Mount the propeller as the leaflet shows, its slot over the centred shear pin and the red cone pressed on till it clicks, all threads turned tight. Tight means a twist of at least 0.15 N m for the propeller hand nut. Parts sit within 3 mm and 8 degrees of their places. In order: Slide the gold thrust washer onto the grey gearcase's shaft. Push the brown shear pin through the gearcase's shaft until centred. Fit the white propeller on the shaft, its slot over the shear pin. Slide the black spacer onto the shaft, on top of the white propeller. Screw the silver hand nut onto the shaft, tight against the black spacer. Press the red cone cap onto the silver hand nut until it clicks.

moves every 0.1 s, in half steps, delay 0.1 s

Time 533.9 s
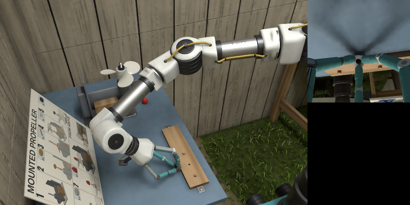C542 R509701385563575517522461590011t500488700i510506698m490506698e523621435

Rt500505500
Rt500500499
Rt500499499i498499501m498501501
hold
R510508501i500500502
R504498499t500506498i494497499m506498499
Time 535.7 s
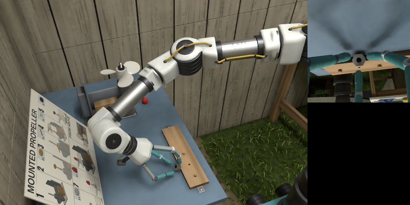C542 R508700385564575517522461589034t500476700i521512699m480512700e523621434

R500506500490486479500
R503508500490486479500
R508508500
R514508503497496494500
R517510503
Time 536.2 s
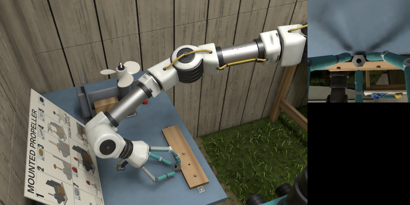C542 R508701385570569518512464592033t500477700i520512699m481512699e524625428

R514508503
R513506501
hold
hold
hold
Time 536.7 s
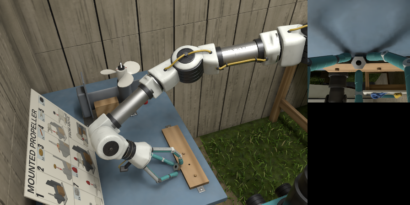C542 R510703386570569518511464593032t500477699i520512699m481512699e524626430

Rt500502500i498499500m502498500
Rt500505500i496497500m504497500
R503500500m504497500
Rt500505500i496497500m504498500
Rt500505500i496498500m504498500
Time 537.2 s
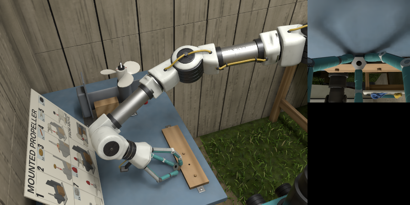C542 R511703386570569518511464593022t500483700i516509700m484509700e524626430

Rt500501499i498499499m502499499
Rt500509496i487493495m513492495
Rt500518493i476486490m524486489
Rt500524491i470482486m531482485
hold
hold
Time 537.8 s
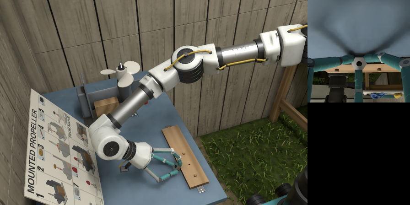C542 R511704386570569518511464593019t500485698i514508699m486508699e524626430

hold
R503476500500498503500
R503452503500496506500e496464516
R496418513497488511500e493434530
R490394527495480517500e493400538
R481380546493472521500
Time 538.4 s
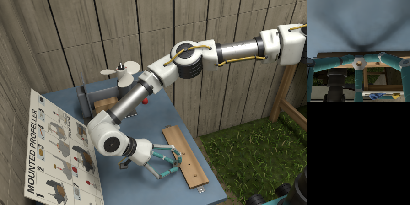C542 R510696387567572520509465593019t500485698i514508699m486508699e523617434

R473378563492466523500
R466384575490458524500
R460390584489452523500e521396559
R457396590488442521500e531400566
R458402595485436521500e534410572
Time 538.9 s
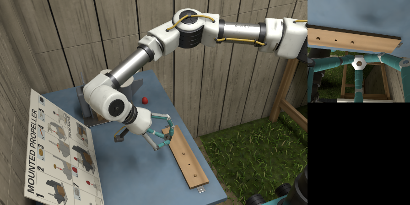C542 R501674401547583530488472595019t500485698i514508699m486508699e526594448

R458408598483432520500e541430581
R456414600483428517500e547444590
R453420600482426516500e551458594
R453422600482426513500e555468595
R452424604479426510500e558482598
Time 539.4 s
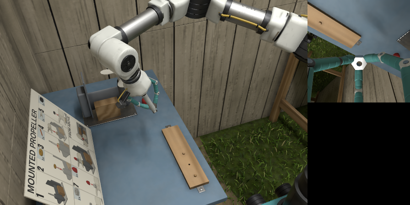C542 R490657422519592535447480582019t500485698i514508699m486508699e536582466

R451426608477428509500e561494598
R448428614476430507500e562500594
R444432618476436505500
R441434621475442503500
R440440623475448500500
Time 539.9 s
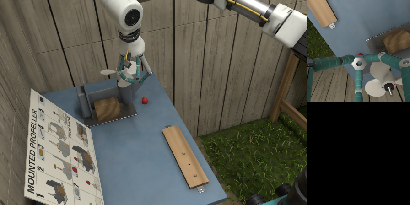C542 R477643444500597523415488551019t500485698i514508699m486508699e547582485

R440446623476456499500
R438452621476462499500
R445464608480470497500
R456474588483476497500
R474486556t500522492i470482485
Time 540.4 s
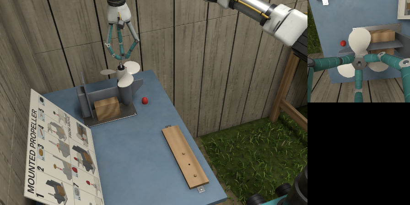C542 R465634465497600506404496528019t500485698i514508699m486508699e550583488

hold
R499494507
hold
hold
hold
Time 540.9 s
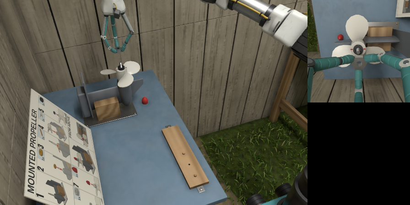C542 R461633472498600501403498523019t500485698i514508699m486508699e548583486

R506518497
R506538497
R506556497
R503560497
R504550496e503518508
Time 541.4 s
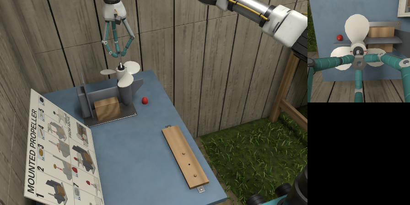C542 R461640472498600502403497523019t500485698i514508699m486508699e549587489

R504538499
R504528499
R504524499
R503524497
R504522499
